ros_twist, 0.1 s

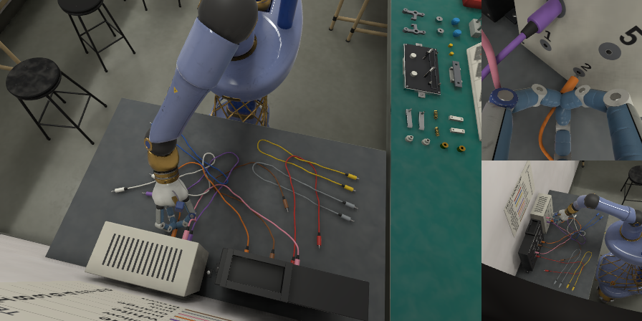R 639 -19 51, 65 21 -73, 23 -97 -8, 0, tips 0 -8 134, 5 3 131, -8 6 134. Base. Camera 727 165 809, -39 -7 -92, -22 98 2

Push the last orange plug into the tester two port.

twist: {linear: {x: 0.015, y: 0.004, z: -0.001}, angular: {x: 0.00, y: 0.00, z: 0.00}}
gripper: {position: 0.000}
thumb: {thumb_x: 0.000, thumb_y: 0.000, thumb_z: 0.000}
index: {index_x: 0.000, index_y: 0.000, index_z: 0.000}
middle: {middle_x: 0.000, middle_y: 0.000, middle_z: 0.000}
cmd_vel: {linear: {x: 0.000, y: 0.000}, angular: {z: 0.00}}
